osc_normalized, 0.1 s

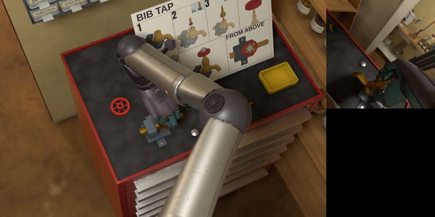R 539 -123 91, 0 1 -100, -86 -51 0, 26, tips 16 26 124, 23 67 125, 6 67 125, -10 40 60, -21 40 55. Base. Camera 1 29 1300, 42 -11 -90, -19 -98 4

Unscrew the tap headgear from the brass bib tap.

[0.000, 0.002, 0.000, 0.001, 0.002, 0.330, 0.77, 0.000, 0.000, 0.000, 0.000, 0.000, 0.000, 0.000, 0.000, 0.000, 0.000, 0.000, 0.000, 0.000, 0.000, 0.000, 0.000, 0.000, 0.000]
